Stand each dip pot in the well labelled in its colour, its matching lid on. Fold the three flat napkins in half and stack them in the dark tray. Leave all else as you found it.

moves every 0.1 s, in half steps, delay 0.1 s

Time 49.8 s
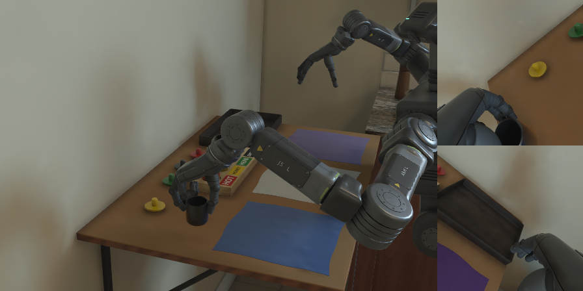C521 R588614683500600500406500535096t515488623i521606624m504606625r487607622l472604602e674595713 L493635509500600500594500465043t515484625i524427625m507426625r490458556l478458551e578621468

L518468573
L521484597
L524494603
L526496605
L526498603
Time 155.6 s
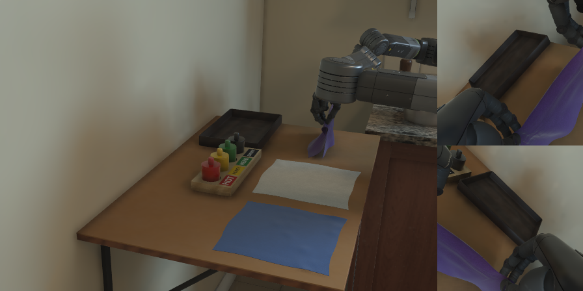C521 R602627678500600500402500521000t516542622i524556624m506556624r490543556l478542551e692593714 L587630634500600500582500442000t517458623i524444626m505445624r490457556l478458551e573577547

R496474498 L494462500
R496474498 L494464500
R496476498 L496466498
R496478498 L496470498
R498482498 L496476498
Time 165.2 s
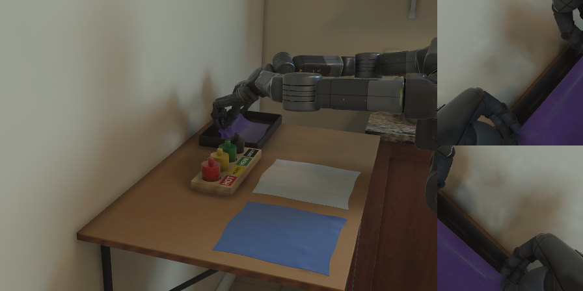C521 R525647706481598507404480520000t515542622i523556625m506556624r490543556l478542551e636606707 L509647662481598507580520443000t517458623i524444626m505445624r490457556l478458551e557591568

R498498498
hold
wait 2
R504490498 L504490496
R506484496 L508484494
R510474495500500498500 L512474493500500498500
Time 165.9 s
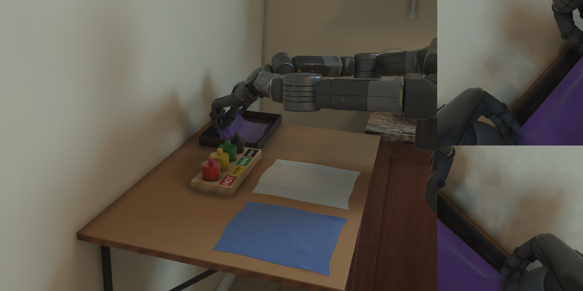C521 R525646706480598507404479520000t515542622i523556625m506556624r490543556l478542551e636605707 L509646662481598508580520443000t517458623i524444626m505445624r490457556l478458551e557590568

R514472493 L514470493498500496500
R514468493498500496500 L514468493
R516468491498500496500 L516470491498500496500
R516468491498500496500 L518470491
R520470491500500496500 L519468489500500496500
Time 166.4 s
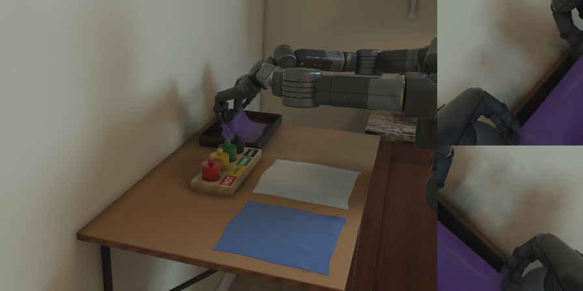C521 R528639705483598506404482520000t515542622i523556625m506556624r490543556l478542551e638602709 L512640661483598506580517443000t517458623i524444626m505445624r490457556l478458551e556587566

R522472491500500496500 L521472489500500496500
R523474489500500496500 L523474489498500496500
R525476489498500496500 L525476489498500496500
R525476489498500496500 L525476487498500496500
R527478489498500496500 L527480487
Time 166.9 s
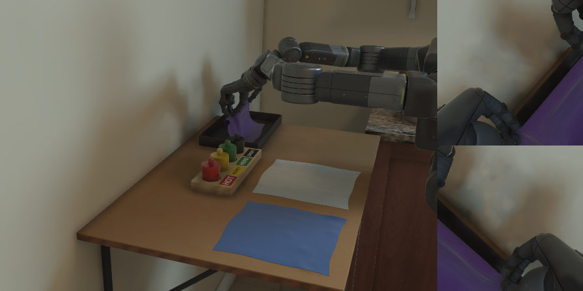C521 R534634703486599505403485521000t515542622i523556625m506556624r490543556l478542551e641600711 L518634659486599505581514443000t517458623i524444626m505445624r490457556l478458551e555583563

R527480487500500496500 L527480487498500496500e498482492
R529484486500500496500 L527482487498500496500
R529484486498500496500 L527484487498500496500
R529486486498500496500 L531488486500500496500
R531488486498500494500 L531490486500500496500
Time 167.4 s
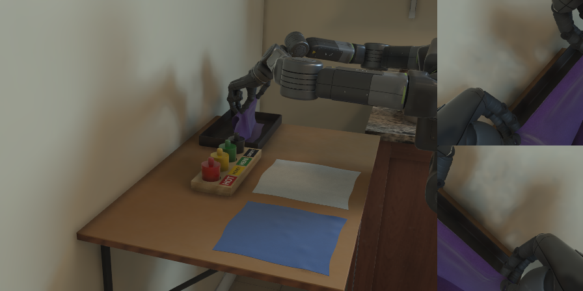C521 R540631700489599504403489521000t515542622i523556625m506556624r490543556l478542551e645598714 L524631656489599504581511442000t517458623i524444626m505445624r490457556l478458551e554580560

R531490486 L531490486500500496500
R531492486500500496500 L531492486498500494500
R529494486500500496500 L529492486
R527496487498500496500 L525494487498500496500
R522496491 L521496489
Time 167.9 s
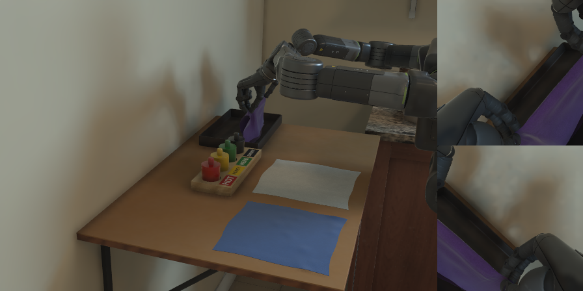C521 R547629698492600503403492521000t515542622i523556625m506556624r490543556l478542551e649597715 L531629654493600503581508442000t517458623i524444626m505445624r490457556l478458551e554579558

R516496493 L518496491
R510496493500500498500 L510498493500500498500
hold
hold
L502498498
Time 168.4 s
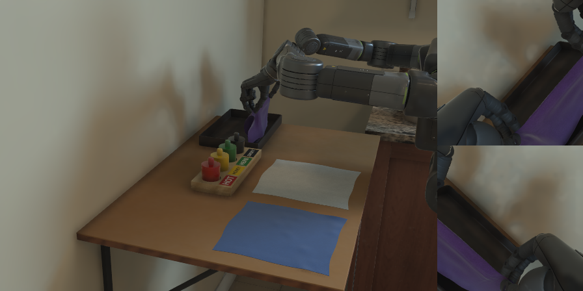C521 R550629697494600502402493521000t515542622i523556625m506556624r490543556l478542551e650597716 L534629653494600502582506442000t517458623i524444626m505445624r490457556l478458551e554579557

hold
hold
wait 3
R500504498 L500504498
R498512498 L498512498e500504500
R496520498 L496520498e500508502
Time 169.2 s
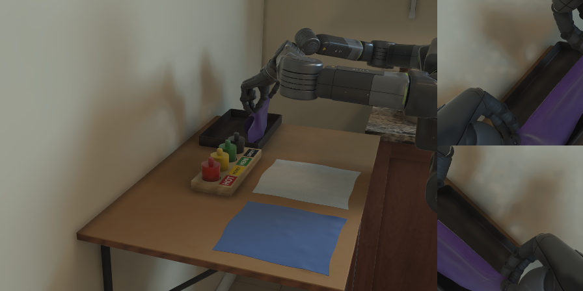C521 R549630697494600502402493521000t515542622i523556625m506556624r490543556l478542551e650597716 L534630653494600502581506442000t517458623i524444626m505445624r490457556l478458551e554580558

R494522500 L494522498500500502500e500510502
R492522500500500502500 L492522500e500514506
R490522501502500504500 L490522503502500502500e500514506
R488520503 L486520503502500504500e502510506
R486516503502500504500 L486518503e502512506
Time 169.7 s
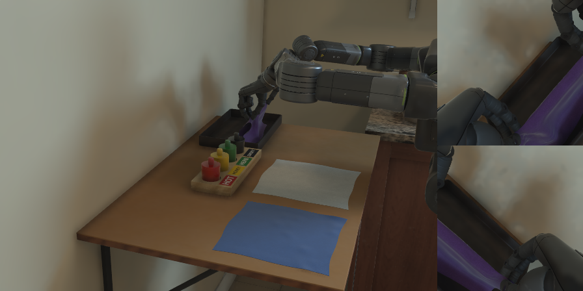C521 R547636698492600503403492521000t515542622i523556625m506556624r490543556l478542551e649600715 L531636654492600503581508442000t517458623i524444626m505445624r490457556l478458551e554582559

R484516503 L486518503502500504500e502510508
R486522503502500502500 L484522503e500518508
R484516505502500504500 L482516503
R484516505 L482518503500500502500
R482514505500500504500 L482514503502500504500
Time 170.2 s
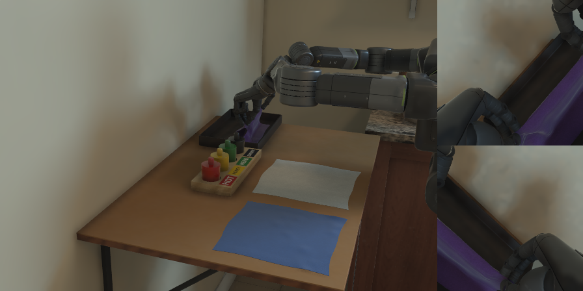C521 R543641699490599504403489521000t515542622i523556625m506556624r490543556l478542551e647602714 L527641655491600503581510443000t517458623i524444626m505445624r490457556l478458551e554585560

R482514505 L484514505502500504500
R482516505502500504500 L482514505
R482514505 L482516505500500502500
R482516503 L482516503500500504500
R482514505500500502500 L482514503502500504500
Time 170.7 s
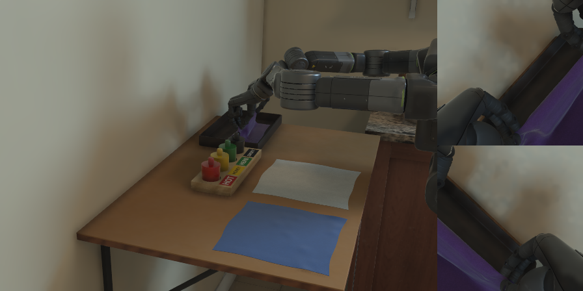C521 R538645701488599505403487521000t515542622i523556625m506556624r490543556l478542551e645604712 L522645657488599504581512442000t517458623i524444626m505445624r490457556l478458551e555588562

R482514505 L480512505
R480512505502500504500 L480514505502500502500
R480512505 L482514505
R480512505502500504500 L482512505502500504500
R480512505 L480510505
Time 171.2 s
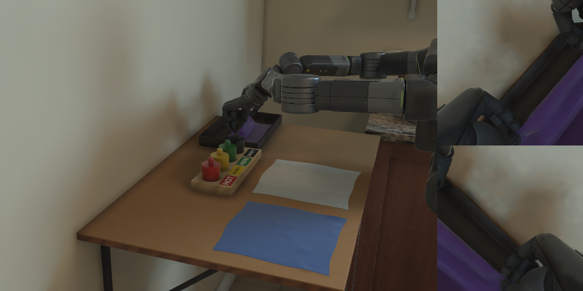C521 R533649703486599505403485521000t515542622i523556625m506556624r490543556l478542551e641606710 L517649659487599505581514443000t517458623i524444626m505445624r490457556l478458551e556591564

R480510505 L480510505
R480510505502500502500 L480512505500500502500
R480510505502500504500 L480512505500500504500
R484508505 L482510503e507504516
R488506503 L486506503502500502500
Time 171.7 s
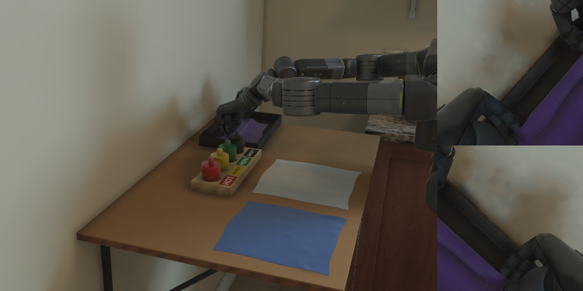C521 R528652705484599506404483521000t515542622i523556625m506556624r490543556l478542551e638607708 L512652661484599505580516443000t517458623i524444626m505445624r490457556l478458551e557594567

R494502500500500502500
hold
hold
hold
hold
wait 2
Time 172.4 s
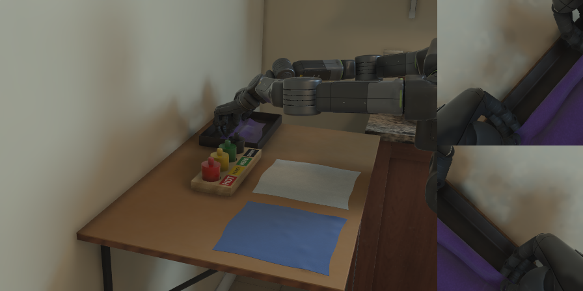C521 R527653705484598506404483521000t515542622i523556625m506556624r490543556l478542551e637608707 L511653661484599506580517443000t517458623i524444626m505445624r490457556l478458551e557593568

R496492498 L500496496
R490490501 L500494498500500502500
R486486501 L498492498
R486488503502500502500 L500492500
R486486503 L498492498502500502500
R486488503 L500492500
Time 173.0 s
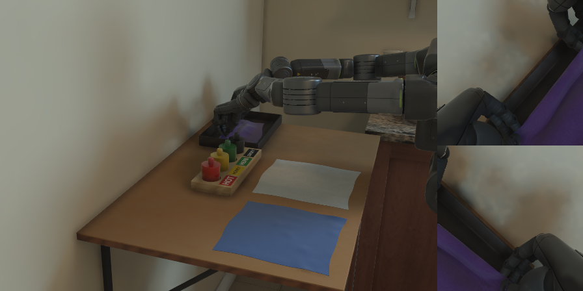C521 R525651706483598506404482520000t515542622i523556625m506556624r490543556l478542551e635607706 L511652661483598506580517443000t517458623i524444626m505445624r490457556l478458551e557593568

R484492503500500502500 L498494498
R484496503500500504500 L498498500500500502500
R486502503 L498502500
R488504503502500502500 L498504500500500502500
R490506503502500502500 L498502500502500502500
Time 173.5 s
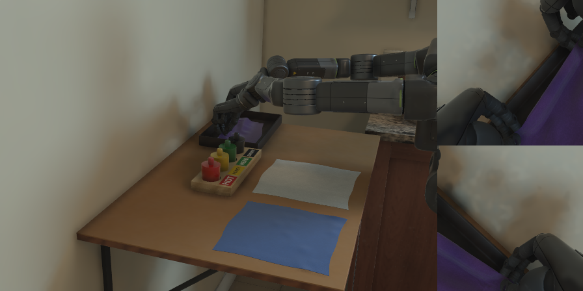C521 R521650707481598506404480520000t515542622i523556625m506556624r490543556l478542551e632606704 L510652662482598507580519443000t517458623i524444626m505445624r490457556l478458551e558593569

R490506501 L498502498
L498500498
L500500496500500502500
hold
L502498498
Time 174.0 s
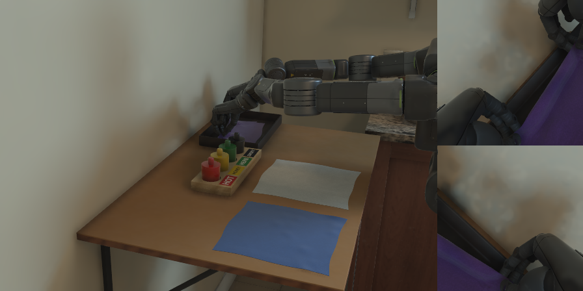C521 R519652708480598507404479520000t515542622i523556625m506556624r490543556l478542551e631607703 L510652662481598507580520443000t517458623i524444626m505445624r490457556l478458551e558594569

hold
R506500496
R516500493
R518500491t502514495i499492497m499493497r500500501l500500501 Lt500486495i498511496m500507497r499500501
R512496493t501505498i500497499m500497499r500499502l501498504 Lt499495498i499505498m501502499r500502503l501501503
Rt500495501i500502500m500502501r500499505l501498506 Lt498505501i500498499m501497500r500502505l501502507
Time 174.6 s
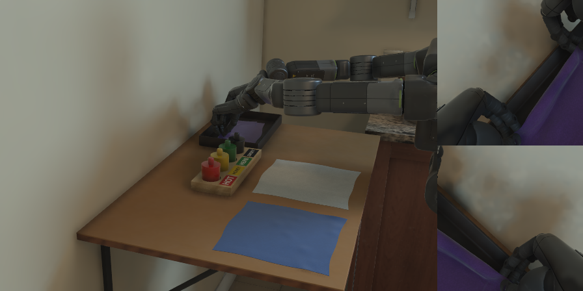C521 R521652707480598507404479520000t515542623i524556625m506556624r490543556l478542551e633607704 L509652663480598507580520443000t517458623i524444626m506445625r490457556l478458551e558594569

Rt500492502i500504501m500504501r500498505 Lt498509502i500495500m500495501r500502508l500502505
Rt499491502i500505501m500505501l500499503 Lt499509502m500494501
Rt499494501m500503500r500500502l500500502 Lm500497501r500500504l500500502
Rt500498500i500501500m500501500r500500502l500500502 Lt500502500r500500502
Rr500500502l500500502
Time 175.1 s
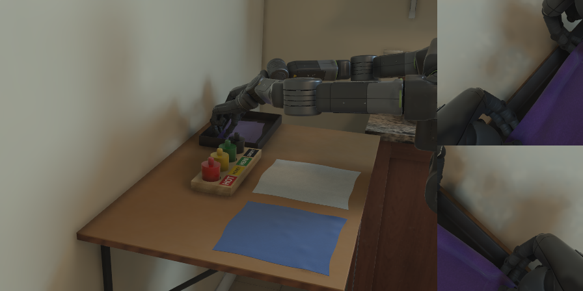C521 R521652707481598507404479520013t515533624i524561626m506561625r490541563l478540558e633607704 L509652662480598507580520443013t515467625i524440626m506439626r490460565l478461558e558594569

Rt500495500i500505500m500505500r500500502 Lt500504500i500496500m500496500l501500501
Rt500495500i500505500r500500502 Li500495500m500495500
Lt500504500
Rr500499501l501499501 Ll500500501
Rr500499501
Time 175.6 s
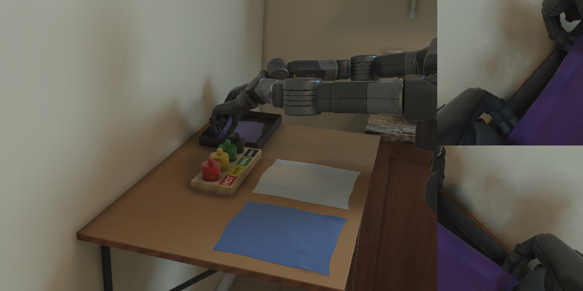C521 R521652707481598507404479520023t515528624i524566626m506566625r490540566l479539560e633607704 L509652662480598507580520443023t515472624i524434626m506434626r490460566l479461560e558594569

hold
Rt500498500i500502500m500502500 Lt500502500i500498500m500498500
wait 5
R504488496 L502488496
R506478496 L504478496
R508468496 L506468496
R510468493 L508466496
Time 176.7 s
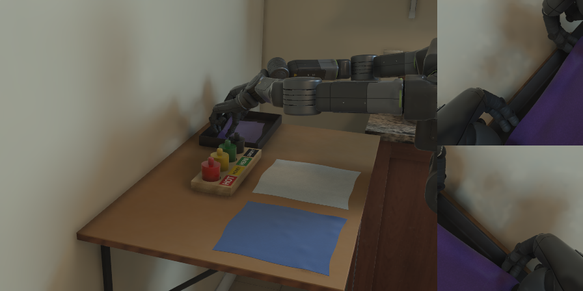C521 R522650707481598507404479520026t515526624i524567626m506567625r490540566l479539560e633606705 L510650662480598507580520443026t515473624i524433626m506433626r490460566l479461560e557593568

R516470491 L512468493
R520472491 L516472491
R522476491 L518478491
R520480491 L514480491
R514488493 L510488493
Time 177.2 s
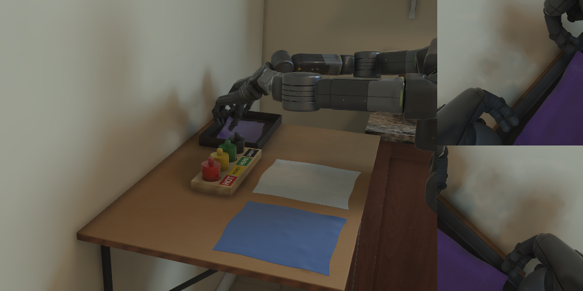C521 R526644706480598507404479520026t515526624i524567626m506567625r490540566l479539560e637604708 L513644661480598507580520443026t515473624i524433626m506433626r490460566l479461560e556589566

hold
hold
hold
R500510494
R499522490
R497536488
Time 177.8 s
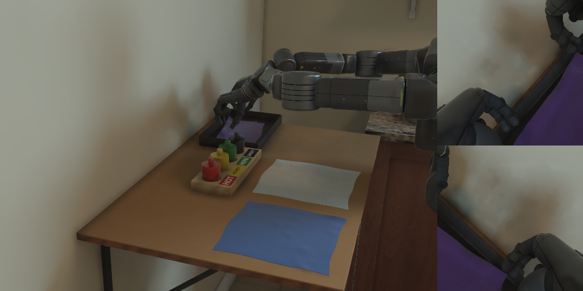C521 R526644705481598507404479520026t515526624i524567626m506567625r490540566l479539560e637605708 L513643661480598507580520443026t515473624i524433626m506433626r490460566l479461560e556589565

R497540488
R499536488
R501526490
R502516494
R502510496
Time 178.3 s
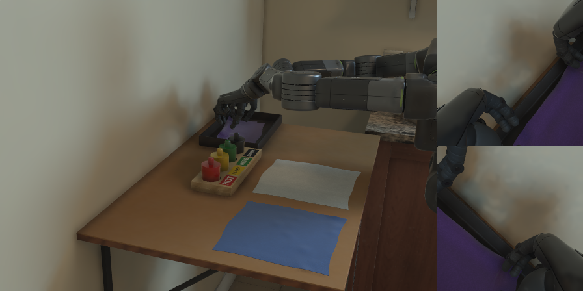C521 R526653703480598507404479520026t515526624i524567626m506567625r490540566l479539560e637608707 L513643661480598507580520443026t515473624i524433626m506433626r490460566l479461560e556589565

R502504498
hold
hold
R504500496 L500498498
R508500496
R512500495
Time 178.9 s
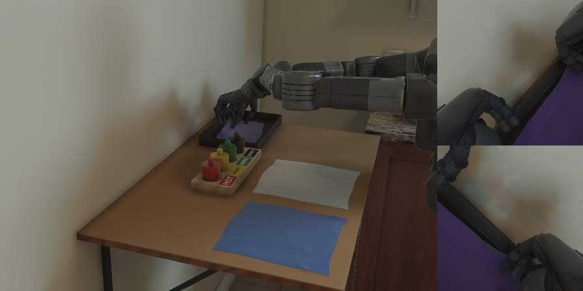C521 R526654703481598507404479520025t515527624i524567626m506567625r490540566l479539560e637609707 L513643661480598507580520443026t515473624i524433626m506433626r490460566l479461560e556589565

R512498495t501498501
R512498493t501497501
R510498493
R510500493t500496501
R510500493
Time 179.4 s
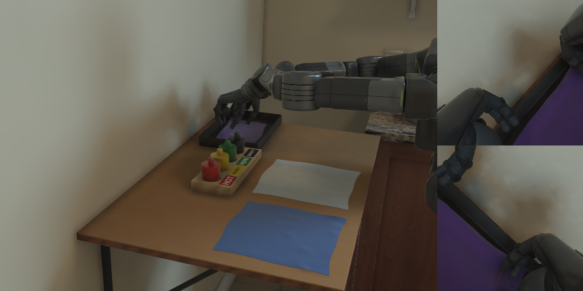C521 R529654702481598507404479520025t515528624i524567626m506567625r490540566l479539560e639609708 L513643661480598507580520443026t515473624i524433626m506433626r490460566l479461560e556589565

R512500493
R512500493t500496501
R512500495
R512500493t500496501
R512500493t500496500
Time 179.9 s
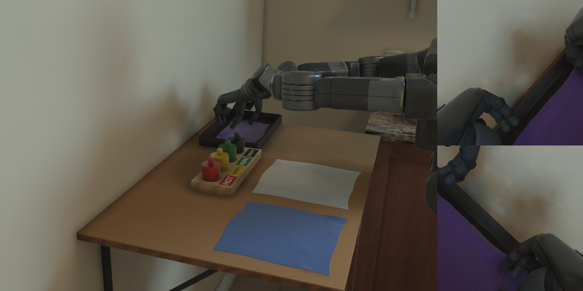C521 R531653701480598507404479520025t515527625i524567626m506567625r490540566l479539560e641609709 L513643661480598507580520443026t515473624i524433626m506433626r490460566l479461560e556589565

R510500493
R510500495t501496500
R512500493
R512500493
R510500493
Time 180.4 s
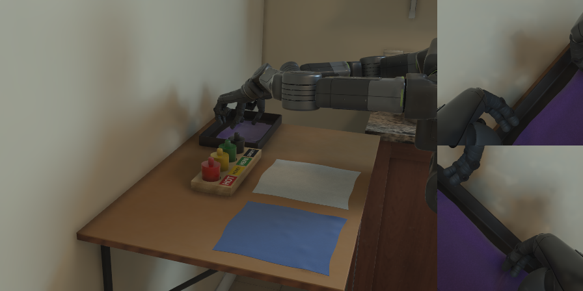C521 R533654700480598507404479520026t515526624i524567626m506567625r490540566l479539560e643609710 L513643661480598507580520443026t515473624i524433626m506433626r490460566l479461560e556589565

R506500496t500496501
hold
R502500498
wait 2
R502486498 L502494498
R502470498i500501500m500501500 L502488498t500502500i500499500m500499500e500488504
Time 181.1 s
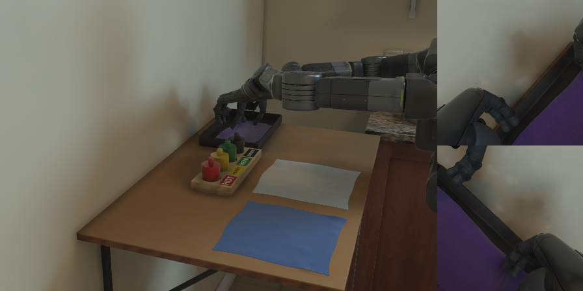C521 R534653700481598507404480520028t515525625i524567626m506567625r490540566l479539560e644609710 L513643661480598507580520443026t515473624i524433626m506433626r490460566l479461560e556589565

R504442498 L506478496
R510424495500500498500i500503500m500503500 L514468491500500498500i500499500m500499500
R526414493498500494500t500495499i500507500m500507500 L537458478498500492500t500507500i500493500m500493500
R541418488495500490500t500500499i500502500m500502500 L560450467495500488500t500502500i500498500m500498500
R557426483495500486500t500496499i500505500m500506500 L576446456495500486500t500506500i500494500m500494500
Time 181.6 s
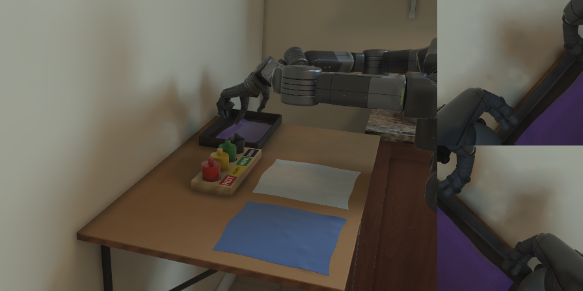C521 R538638699484598506404483521038t515520624i524573626m506573625r490540566l479539560e646602713 L519636658484599506580516443036t515478624i524428626m506428626r490460566l479461560e555584562

R565440476495500486500t500499500i500502500m500502500 L584452451495500486500t500501500i500499500m500499500e490464460
R572462464495500486500t500493500i500508500m500508500 L585468443495500486500t500507500i500493500m500493500e492466458
R580480452495500488500t500498500i500502500m500502500e537492514 L587484435495500488500t500501500i500499500m500499500
R583492443495500488500t500493500i500506500m500506500 L584494431495500488500t500506500i500494500m500494500
R585500439495500488500t500498500i500501500m500501500 L584502429495500488500t501501500i500499500m500499500
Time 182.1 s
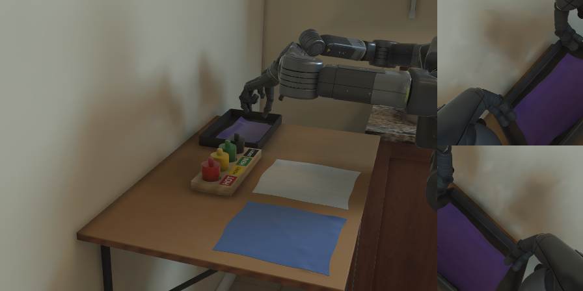C521 R556630691494600502402493521048t515516624i524578626m506579625r490540566l479539560e654597717 L540630645494600503581507442045t514483624i524423626m506423626r490460566l479461560e552578550

R577496446495500490500t500493500i500507500m500507500 L575496438495500490500t501507500i500494500m500494500e496488462
R569496450498500492500t500498500i500502500m500501500 L567498444496500492500t500501500i500499500m500499500
R554498463498500494500t500493500i500507500m500506500 L552498457t500506500i500494500m500494500
R537498474t500490500i500510500m500510500 L536500470498500496500t500510500i500490500m500490500
R517500485t500485500i500515500m500515500 L517498483t500515500i500485500m500485500
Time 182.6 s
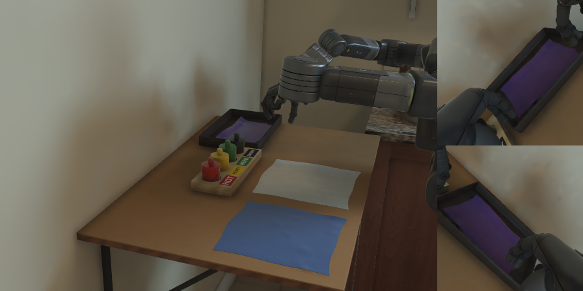C521 R571629681499600500402499521065t515507624i524587626m506587625r490540566l479539560e660596719 L554629634499600501582501442060t515490625i524415626m507415626r490460566l479461560e552576543

R506498492500500498500t500485500i500512500m500516500 Lt500518499i499483499m500483499
Ri500507500 L502498498500500498500i499490500m500488499
Ri500505500 Li500494499
R502498498t500499500 Lt500503500i500498500
B497503500
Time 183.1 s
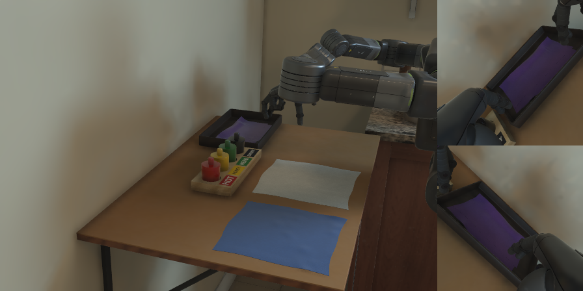C521 R572629680500600500402500521095t515492624i524602626m506602625r490540566l479539560e660596719 L555629633500600500582500442095t515509624i524398625m507398625r490460566l479461560e552577543

B489510500
L502498494 B477521500
B467530500
B460537500
B457539500
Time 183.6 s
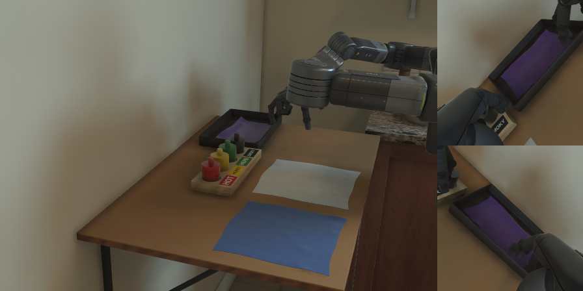C521 R579629665500600500402500521096t515492624i524602625m506602625r490540566l479539560e667596704 L562629617500600500582500442096t515509624i524398625m507398625r490460566l479461560e558576526

B458539500
B464533500
B473524500
B485513500
hold
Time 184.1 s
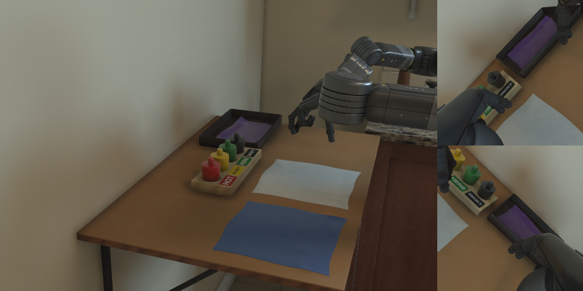C521 R589629643500600501402499521096t515492624i524602625m506602625r490540566l479539560e676596683 L571629596500600501582501442096t515509624i524398625m507398625r490460566l479461560e568577506

hold
hold
hold
hold
hold
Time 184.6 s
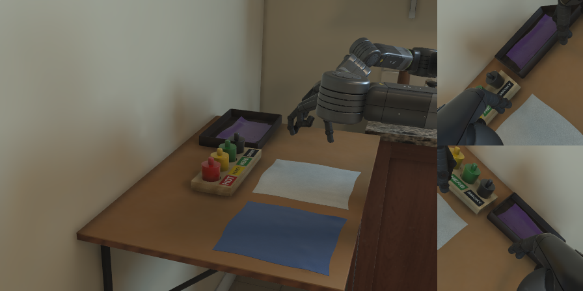C521 R588630645500600500402500521096t515492624i524602625m506602625r490540566l479539560e676596683 L571629598500600500582500442096t515509624i524398625m507398625r490460566l479461560e567577507

hold
hold
hold
R497502486 L497502488t500498501i500499500m500501501
R493506472 L495506474t500493502i500501501m500504501r500500499l500500499
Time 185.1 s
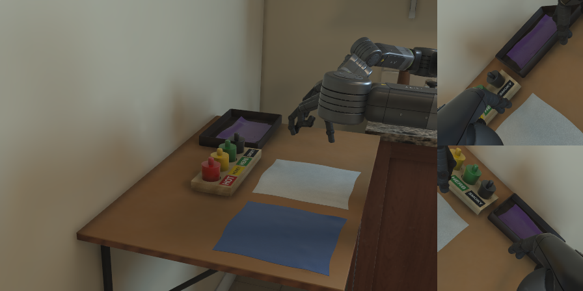C521 R588630644500600500402500522096t515492624i524602625m506602625r490540566l479539560e676596683 L571629597500600500582500442096t515509624i524398625m507398625r490460566l479461560e567577506

R487514453 L490514456t500498500i500501500m500503500r500500501l500501500
R481520439 L483520443t500497500i500506500m500504500r500500501
R474528425 L478526431i500504499m500504499r500500501
R470532418 L476530423t500495500i500506500m500505500
R469534414 L476532417t500492499i500504500m500505500e512514417
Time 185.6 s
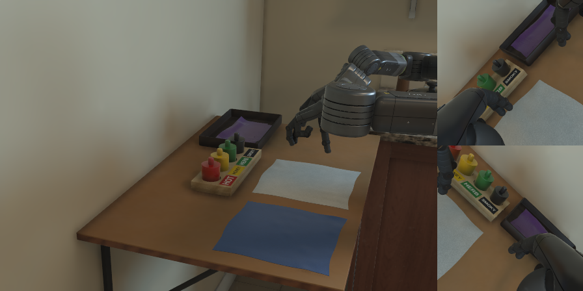C521 R583635630500600500402500521096t515492624i524602625m506602625r490540566l479539560e664601678 L567635584500600500582500442083t515502625i523404625m507405625r490460567l478462560e568581492

R469534412 L474532417t500493499i500508500m500505500l501499500
R471534413500500502500 L476532419t500492499i500504500m500505500
R474540419 L478534427t500496500i500506500m500507500
R481544441 L483532443t500496500i500505500m500505500
R488548461 L490530462t500495500m500505500
